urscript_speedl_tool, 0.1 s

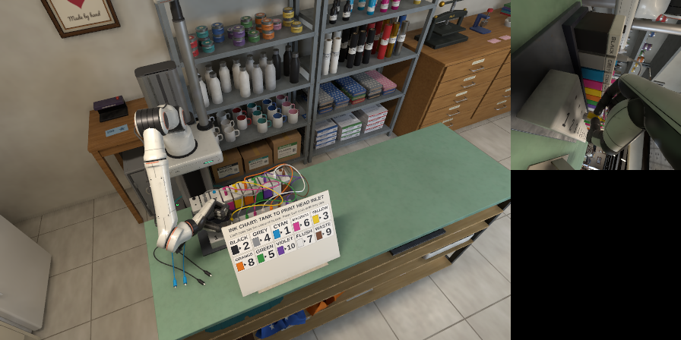R -163 1015 675, 86 49 10, -10 -3 99, 0, tips 25 53 154, 26 79 156, 9 64 89, -15 61 79, -31 60 72. Base. Camera 1960, -5 73 69, 100 7 0

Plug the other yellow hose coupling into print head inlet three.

speedl(in_tool([0.018, -0.001, 0.011, 0.00, 0.00, 0.00]), a=5)
rq_move(255)
set_thumb([0.000, 0.000, 0.000])
set_index([0.000, 0.000, 0.000])
set_middle([0.000, 0.000, 0.000])
set_ring([0.000, 0.000, 0.000])
set_little([0.000, 0.000, 0.000])
set_base([0.000, 0.000, 0.00])
